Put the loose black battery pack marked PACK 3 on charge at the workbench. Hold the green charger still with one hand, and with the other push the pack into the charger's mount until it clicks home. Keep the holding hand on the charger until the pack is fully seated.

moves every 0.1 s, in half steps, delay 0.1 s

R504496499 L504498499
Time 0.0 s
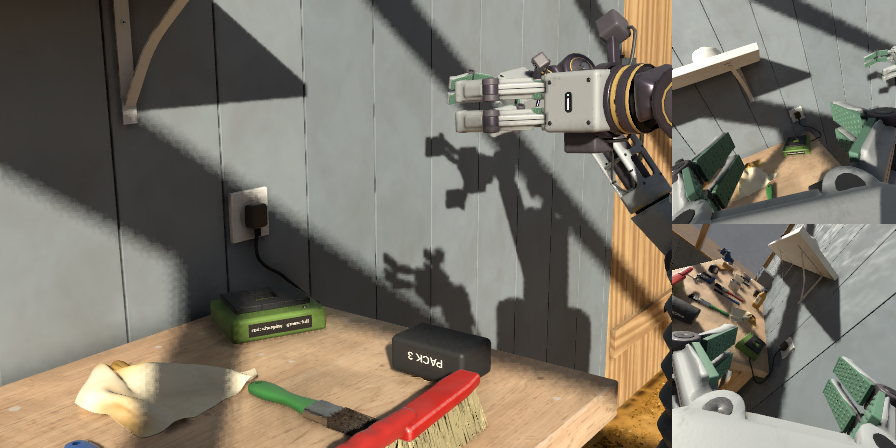C512 R557528598412516454452459578112e659594583 L545517465437507577577503563112e638588383

R500500489502496499500 L499502498498502501500
R496504474506490498500 L492506497493502503500
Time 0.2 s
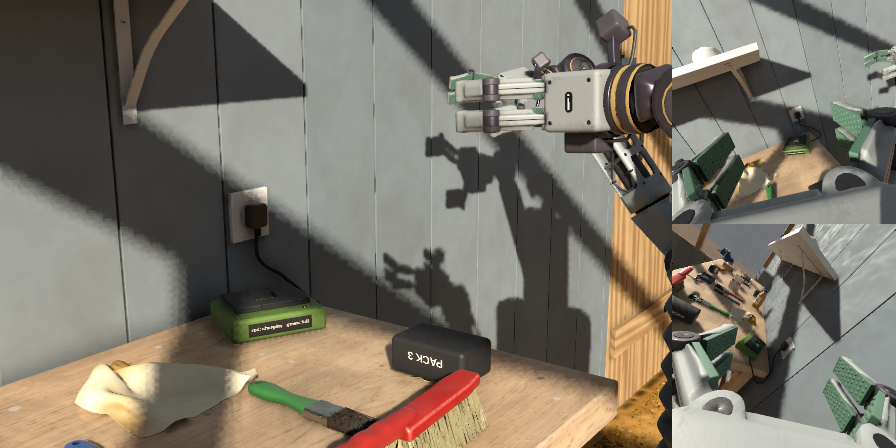C512 R557528598413517453451459577112e659594583 L545518465437507578578504563112e638587383

R490510454509484494500 L483514494489504504500
R486514439512478493500 L476520494485506506500
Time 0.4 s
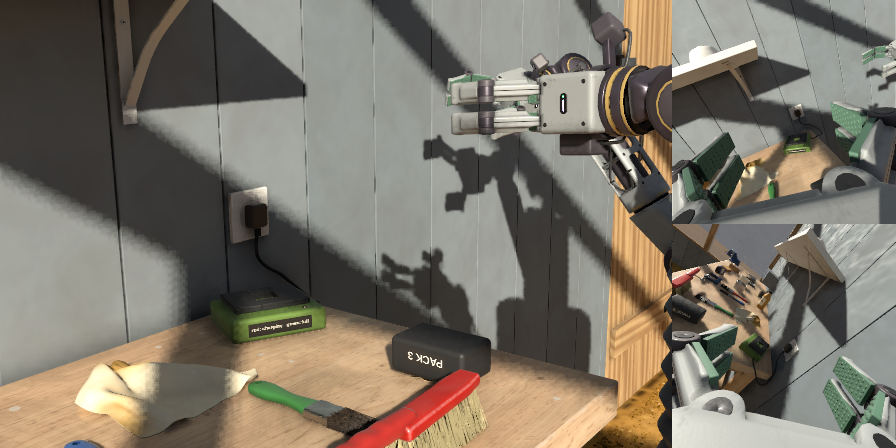C512 R556529593416520449446458573112e659594585 L543519465438510578579508561112e637586381

R484518429514472492500 L472524494481508507500
R483520421515470490484 L469528493478508509500
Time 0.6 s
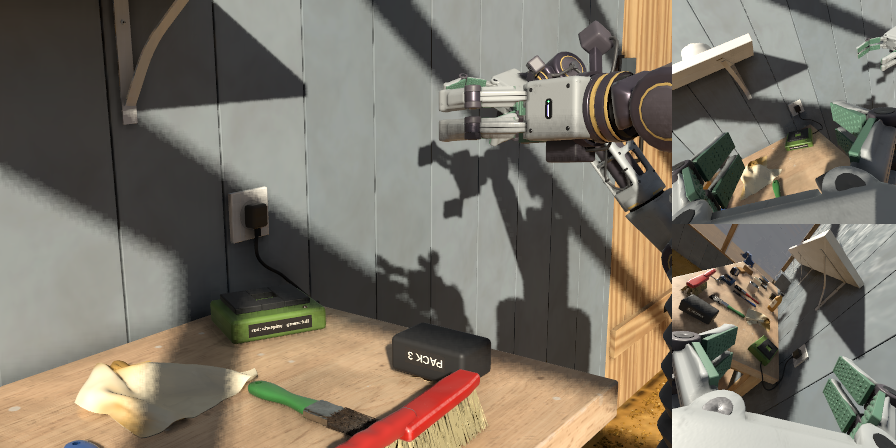C512 R554532585423525442437456564112e658592588 L540522465440514579580514558112e634584379

R484522418515470490500 L468528491478508509500
R484522418516468491500 L468528491480510508500
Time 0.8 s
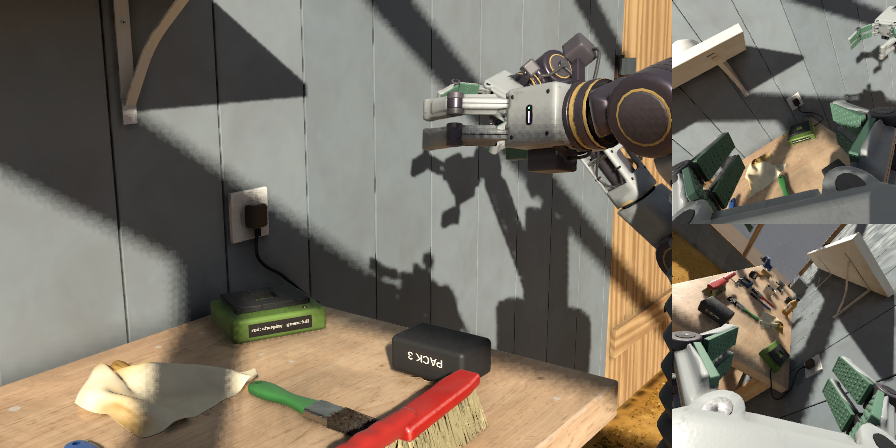C512 R552535576431532435429455554100e656590592 L536526464442518579581522554112e632582377

R483520421516468491500e461480542 L467528494479510506500
R483520419517468489500e452476543 L467530494477508507500
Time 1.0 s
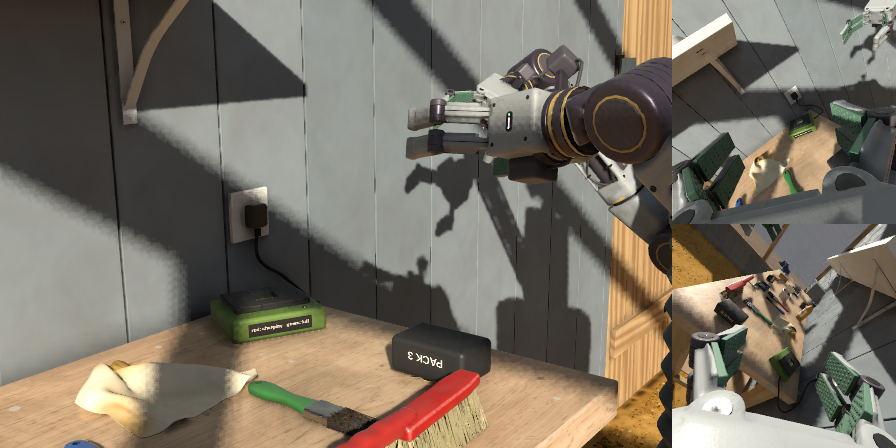C512 R550537567440538430421455542096e652588597 L532529464445523580583528549112e629579375

R483520419517470489500 L467530492478508509500
R483520419516468491500 L469528493478508509500
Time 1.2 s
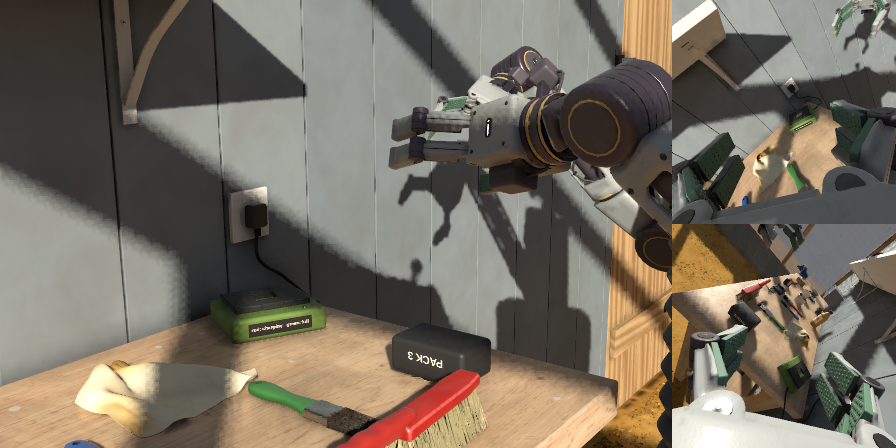C512 R548539560448544427416456532096e650587599 L529532463446527580583534545112e628578375

R485520420516468491500 L469528493478508509500
R483520421516470491500 L467528492478508509500
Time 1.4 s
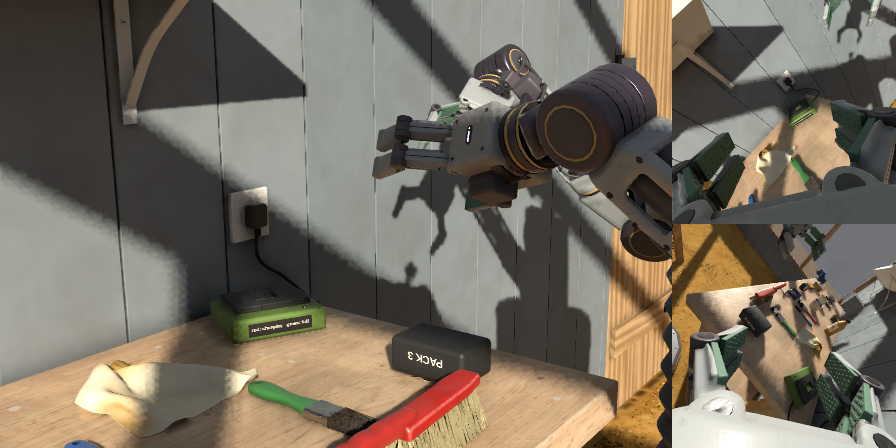C512 R545543549462552424411458516096e641581606 L524536462448533579583542537112e624575373

R483518421516470491500e422466525 L469528493477508507500
R484518422513470490500e414468511 L469528493479508506500
